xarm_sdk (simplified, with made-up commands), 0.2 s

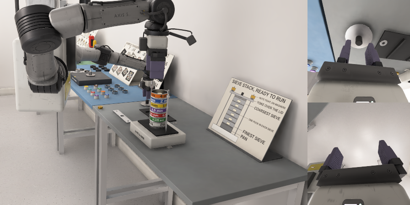R 386 -470 483, 0 0 -100, 0 -100 0, 94. L 503 685 63, 0 0 -100, 34 -94 0, 40. Base. Camera 245 -1536 721, 13 95 -30, 99 -12 5
right.set_servo_cartesian([385.7, -470.1, 483.1, 180.0, 0.0, 0.0])
right.set_gripper_position(850)
left.set_servo_cartesian([502.6, 684.6, 62.8, -179.9, -0.1, 20.1])
left.set_gripper_position(358)
base.move(0.0, 0.0, 0.0)

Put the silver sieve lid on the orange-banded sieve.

right.set_servo_cartesian([385.9, -470.2, 483.1, 180.0, 0.0, 0.0])
left.set_servo_cartesian([502.2, 684.1, 39.9, -179.9, -0.1, 20.0])
left.set_gripper_position(87)
